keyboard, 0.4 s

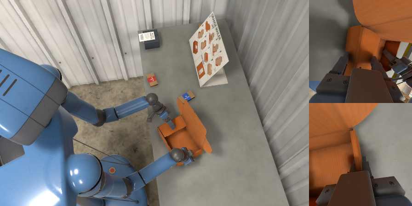R 119 1599 483, 41 89 21, 46 0 -89, 13. L 0 1548 679, 46 82 -35, 40 -54 -75, 69. Base. Camera 2404, -6 88 47, 100 6 0

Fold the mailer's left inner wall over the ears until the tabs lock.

R> x9 L> d5 f9 s3 i15 q1 j4 x5
